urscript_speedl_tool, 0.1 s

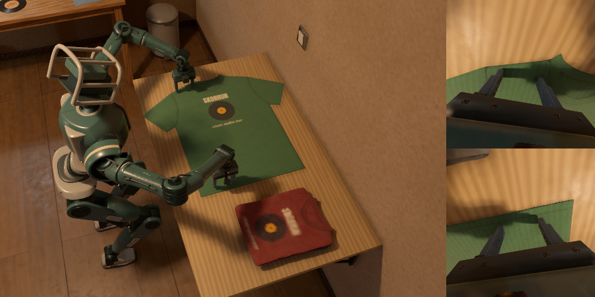R 49 1580 1035, -1 100 0, -94 -1 -34, 71. L -152 1587 1613, -1 100 0, 94 1 34, 71. Base. Camera 2387, 2 79 61, 100 -3 0

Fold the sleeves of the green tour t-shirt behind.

speedl(in_tool([0.002, 0.003, 0.006, 0.00, 0.00, 0.00]), a=5) # right
rq_move(91) # right
speedl(in_tool([-0.002, -0.006, 0.017, 0.00, 0.00, 0.00]), a=5) # left
rq_move(91) # left
set_base([0.000, 0.000, 0.00])
